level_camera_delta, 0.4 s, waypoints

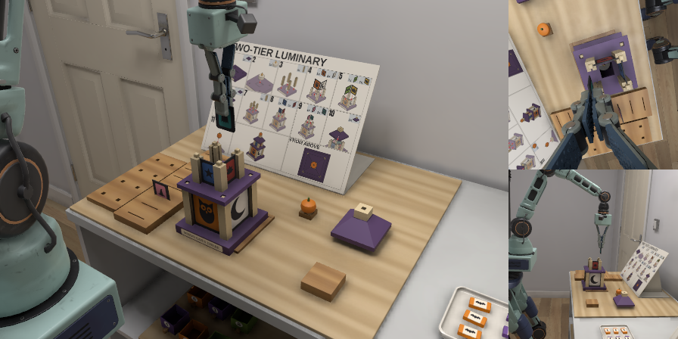R -67 370 835, 0 100 0, -59 0 -81, 1. Base. Camera 1447, -1 53 85, 100 3 0

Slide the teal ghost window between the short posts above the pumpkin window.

R500543496500498500499 B500500500
